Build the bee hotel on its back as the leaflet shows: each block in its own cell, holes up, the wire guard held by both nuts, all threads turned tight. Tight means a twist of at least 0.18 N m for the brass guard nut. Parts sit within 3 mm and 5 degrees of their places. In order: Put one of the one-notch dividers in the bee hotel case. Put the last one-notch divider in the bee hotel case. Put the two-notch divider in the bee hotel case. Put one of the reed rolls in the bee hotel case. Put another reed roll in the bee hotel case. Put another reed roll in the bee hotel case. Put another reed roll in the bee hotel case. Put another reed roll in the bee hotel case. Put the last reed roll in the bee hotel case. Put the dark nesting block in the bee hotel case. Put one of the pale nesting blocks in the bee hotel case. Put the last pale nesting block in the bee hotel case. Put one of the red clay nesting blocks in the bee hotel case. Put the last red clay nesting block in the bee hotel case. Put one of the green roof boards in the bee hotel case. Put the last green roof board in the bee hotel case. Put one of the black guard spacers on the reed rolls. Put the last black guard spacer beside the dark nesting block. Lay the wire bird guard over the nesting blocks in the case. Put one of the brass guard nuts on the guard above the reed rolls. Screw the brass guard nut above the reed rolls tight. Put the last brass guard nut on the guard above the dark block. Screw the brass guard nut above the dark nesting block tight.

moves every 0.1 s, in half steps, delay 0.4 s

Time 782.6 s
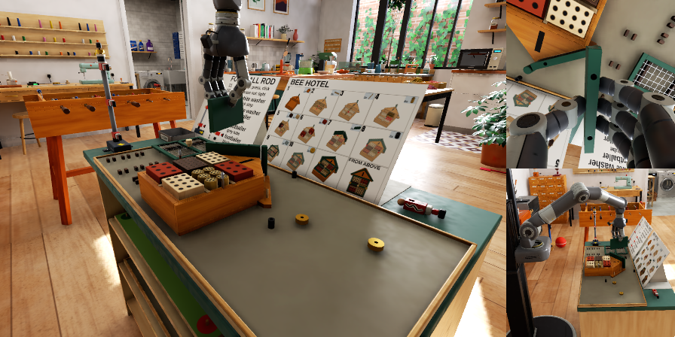C522 R485524439495600504411494546009t500483675i530516678m500516678r470516678e476423345

R556502416498468502500
R552504419500470500500
R550512421500474500500
R539536439498480500500
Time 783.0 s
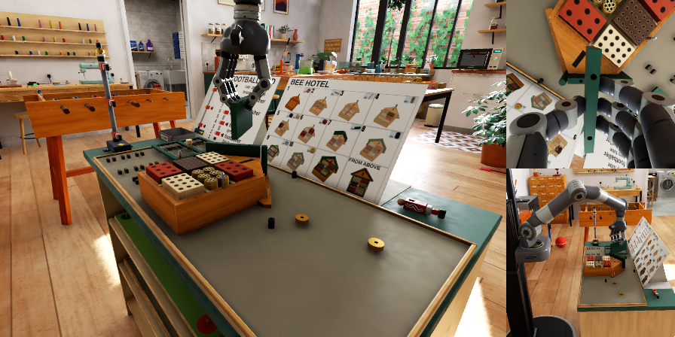C522 R497524421494600502402493521009t500483675i530516678m500516678r470516678e483417331

R526562461498486500500
R512578484
R501580496e528542512
R500564498500500500500e522536511
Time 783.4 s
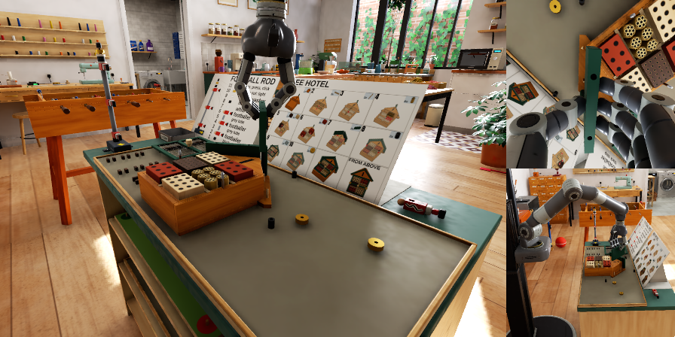C522 R507525405493600501400493501009t500483675i530516678m500516678r470516678e489414318

R500540500
R498518500
hold
hold
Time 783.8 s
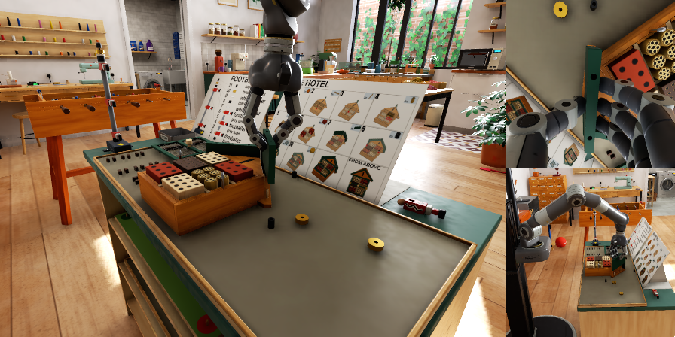C522 R510543400492600500400492495009t500483675i530516678m500516678r470516678e495421318

R502498500
hold
R498500500
R494500501
R494500501
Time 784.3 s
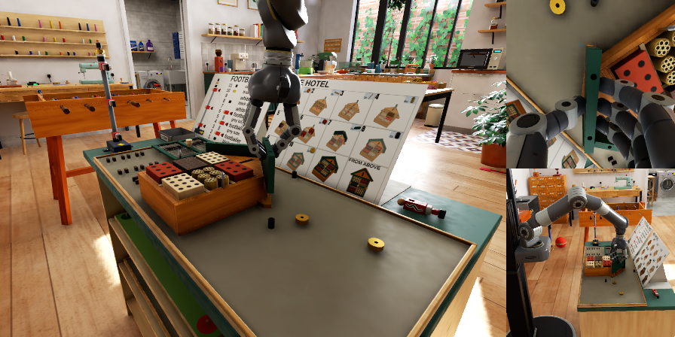C522 R510547400492600500400492495009t500483675i530516678m500516678r470516678e496424319

R496502501
R500508500
R500514500
R500510500
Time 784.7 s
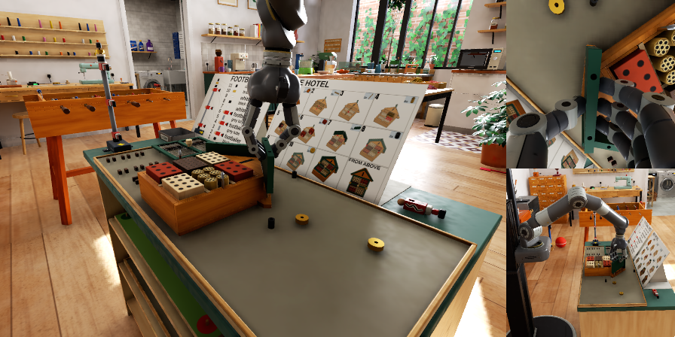C522 R510547400492600500400492495009t500483675i530516678m500516678r470516678e496424319

hold
hold
R500506500
R500514500
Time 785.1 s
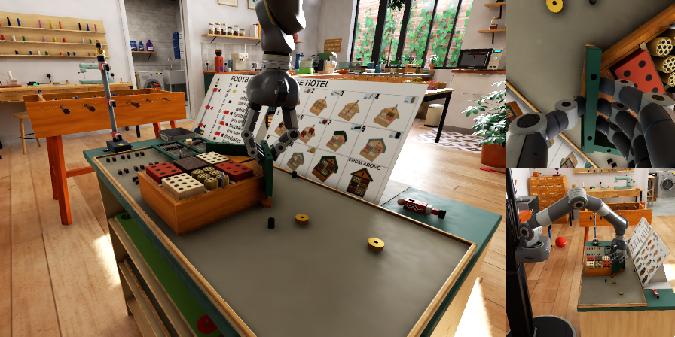C522 R509549400492600500400492495009t500483675i530516678m500516678r470516678e496425320

R500518500
R500516500t500508497i500496499m500496499r500496499
R500510500t500503499i500499500m500499500r500499500
Rt500499500i500501500m500501500r500501500
Rt500498500i500502500m500502500r500502500
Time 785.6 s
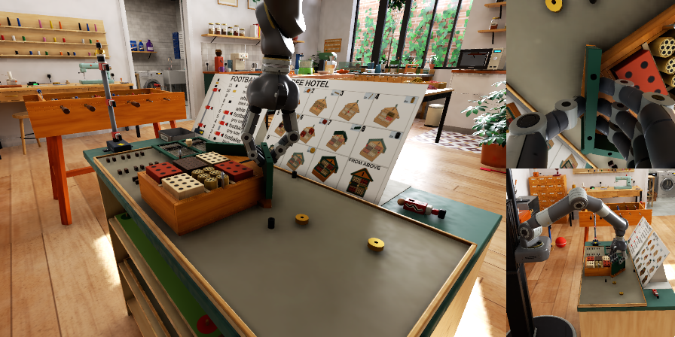C522 R510551400492600500400492495009t500483675i530516678m500516678r470516678e497426320

Rt500497500i500503500m500503500r500503500
hold
Rt500498500
Rt500498500i500501500
Rt500498500i500501500m500501500
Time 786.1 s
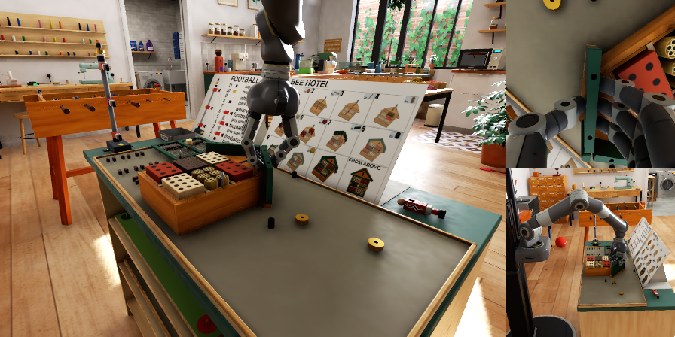C522 R510553400492600500400492495012t500482676i530517678m500517678r470518678e497428321

Rt500498500r500501500
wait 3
R500484500
R500468500
R498462500
R498466500
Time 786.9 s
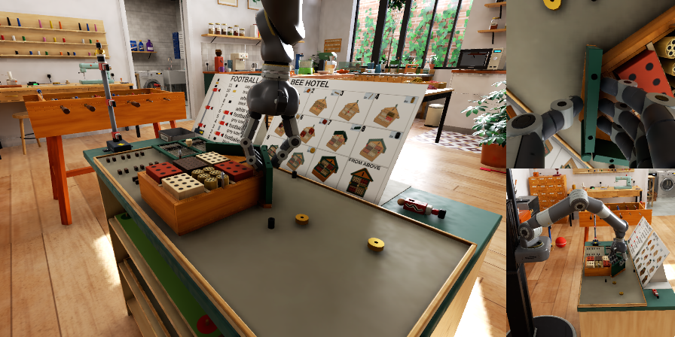C522 R510553400492600500400492495019t500478676i530520678m500520678r470520678e497428321

R502480500
R502494498
hold
hold
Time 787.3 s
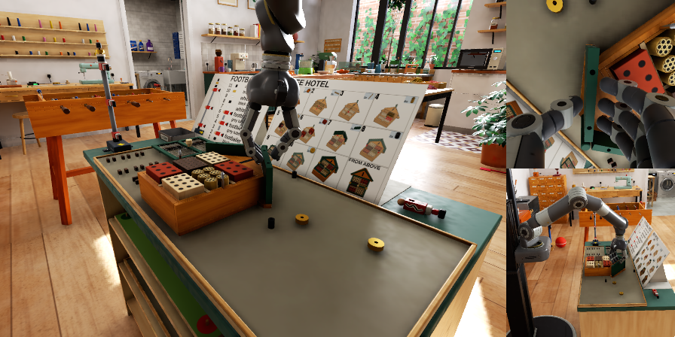C522 R509548400492600500400492495020t500477676i530520678m500520678r470521678e496424319

Rt500499500i500501500m500501500r500501500
Rt500490504i500515504m500510503r500515504
Rt500469507i500548505m500533506r500547505
Rt500445504i500578494m500555503r500578494
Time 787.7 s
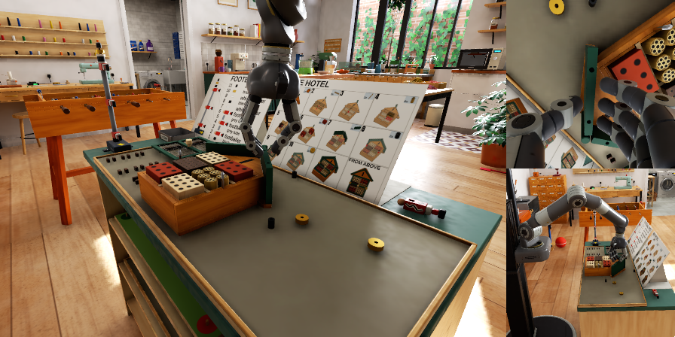C522 R509545400492600500400492495020t500477676i530520678m500520678r470521678e495423319

Rt500441497i500583477m500556497r500583477
Rt500456494i500558475m500540494r500558475
Rt500477494i500529482m500520495r500529482
Rt500489496i500512491r500512491
hold
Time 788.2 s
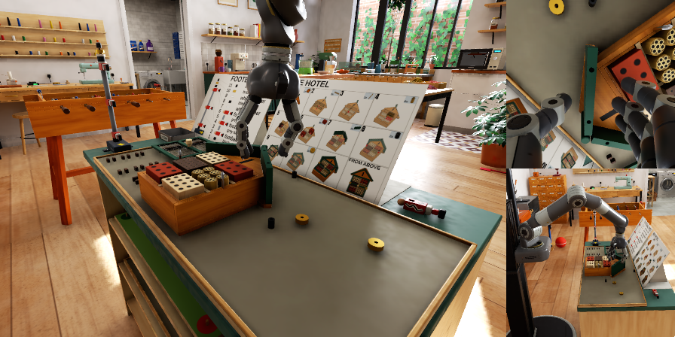C522 R509545400492600500400492495056t500461681i530550684m500540683r470550684e495423319

R500498500t500501498m500496499
R500492500500506500500t500510499m500488499
R500486498500512500500t500511499
R499476494500520498500t500511500m500489500
